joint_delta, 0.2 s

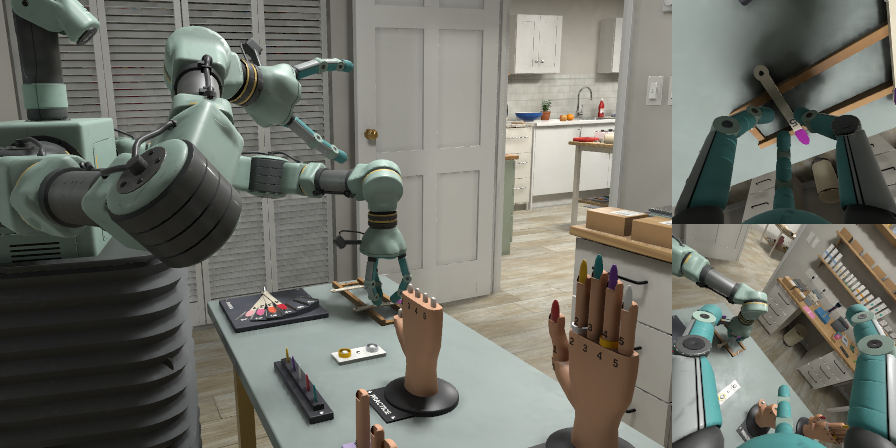R joints 89 58 -47 141 -136 81 -68, 462 -141 1179, 78 56 -29, 61 -78 13, 142, tips 0 -82 147, 71 41 147, -71 41 147. L joints 79 8 -80 57 -140 111 111, 615 50 798, 0 0 -100, -17 99 0, 26, tips 0 21 147, 18 -11 147, -18 -11 147. Torso joints 274. Base. Camera 295 -1040 1201, 20 96 -21, 98 -21 -3

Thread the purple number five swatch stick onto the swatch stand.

L489500500497497489503501t500500500i500500500m500500500 B500500500
